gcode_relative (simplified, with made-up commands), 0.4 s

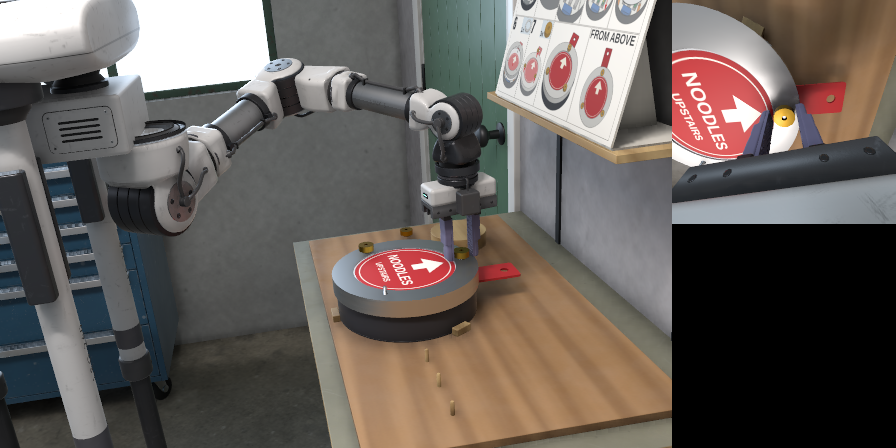R 712 5 102, 1 0 -100, 99 15 1, 32. Base. Camera 426 -1020 564, 8 93 -35, 99 -12 -10

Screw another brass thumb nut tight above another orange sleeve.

G91 G1 X0.0 Y0.0 Z0.0 A0.0 B0.0 C-6.4 S19.8
